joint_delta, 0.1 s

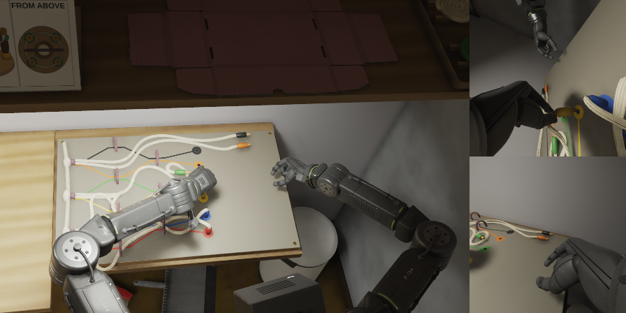R joints 87 66 -101 97 82 -27 55, 591 -257 51, 8 57 -82, 99 -14 0, 13, tips 12 21 104, 13 57 105, 5 37 62, -8 34 55, -18 33 50. L joints 92 24 -104 92 54 -30 16, 602 -39 65, 46 -2 -89, -33 92 -19, 0, tips 13 -31 105, 14 -44 106, 5 -37 55, -8 -36 48, -18 -35 44. Torso joints 687. Base. Camera -134 275 1385, 50 -27 -82, -28 -95 14

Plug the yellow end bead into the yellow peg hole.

R500500500500500500500499t499500500i500500500m500500500r500500500l500500500 L514486480517445492455501t501488497i501510496m500500501r500500500l500500500 B500500500
